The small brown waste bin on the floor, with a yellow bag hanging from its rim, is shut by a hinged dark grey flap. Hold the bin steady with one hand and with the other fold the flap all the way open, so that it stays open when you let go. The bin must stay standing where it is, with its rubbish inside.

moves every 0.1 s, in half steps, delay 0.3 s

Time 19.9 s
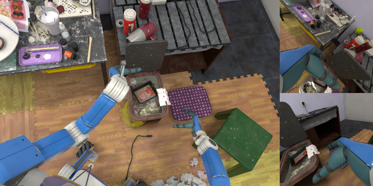C570 R577778319428558538556517581096t515488623i521604625m504606626e580692222 L505718356565551557575447461071t515512623i515396624m506457574e448744287

L497502500501500498500
hold
hold
hold
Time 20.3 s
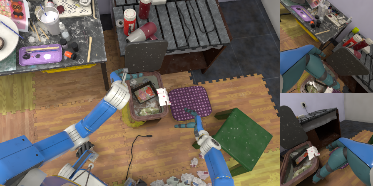C570 R577775318428558538556517581096t515488623i521604625m504606626e581690222 L506718354565550557575448459071t515512623i515396624m506457574e448744286

hold
hold
hold
hold
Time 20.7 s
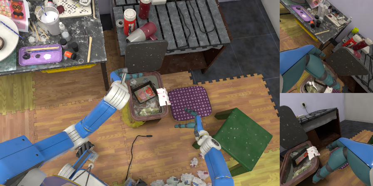C570 R577775318428558538556517581096t515488623i521604625m504606626e581690222 L506718354566550557575448459071t515512623i515396624m506457574e448744286

hold
hold
hold
hold
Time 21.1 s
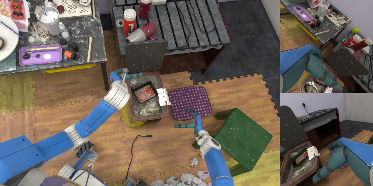C570 R577775318428558538556517581096t515488623i521604625m504606626e581690222 L506718354566550557575448459071t515512623i515396624m506457574e448744286

hold
